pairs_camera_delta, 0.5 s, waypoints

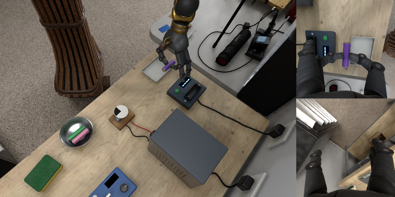R -704 35 564, -6 47 88, 100 -2 8, 126, tips 0 -75 145, 23 74 147, 0 74 147, -23 74 147. L 79 -124 780, -16 72 67, -74 -54 40, 11, tips 0 17 129, 23 -84 143, 0 -12 131, -23 -78 145. Camera 706, 6 -47 -88

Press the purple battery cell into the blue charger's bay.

R: position x=+0 y=-1 z=+0 | L: position x=+59 y=+52 z=-24 rotation rx=-2.4 ry=-4.2 rz=+2.0 grip=-11 thumb thumb_x=+0 thumb_y=-10 thumb_z=-6 index index_x=+0 index_y=+2 index_z=+1 middle middle_x=+0 middle_y=+14 middle_z=-9 ring ring_x=+0 ring_y=+0 ring_z=+0
